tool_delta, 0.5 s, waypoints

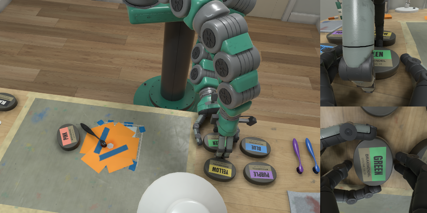R 221 730 465, 0 100 0, 1 0 -100, 77, tips 0 -48 145, 12 46 146, -12 46 147. L 218 726 471, 12 22 -97, -99 11 -9, 99, tips 0 58 145, 12 -58 147, -12 -58 147. Camera 747, 4 77 64, 100 -5 0

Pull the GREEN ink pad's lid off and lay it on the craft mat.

R500500501500500500501t500500500i500500500m500502500 L501503501500500500473t500481501i500521500m500518501
